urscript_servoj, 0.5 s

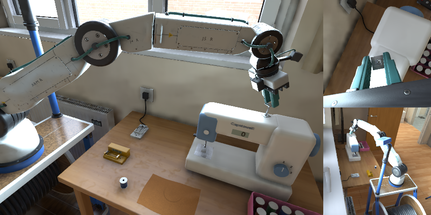R joints -23 51 42 7 59 -16, 1051 350 338, 39 29 -87, 60 -80 0, 23. Camera 916 -306 611, -32 81 -49, 92 39 4
servoj([-0.4088, 0.8985, 0.7268, 0.1295, 1.0234, -0.2761])
rq_move(202)

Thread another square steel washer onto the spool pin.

servoj([-0.4098, 0.8982, 0.7493, 0.1327, 1.0019, -0.2819])
rq_move(255)
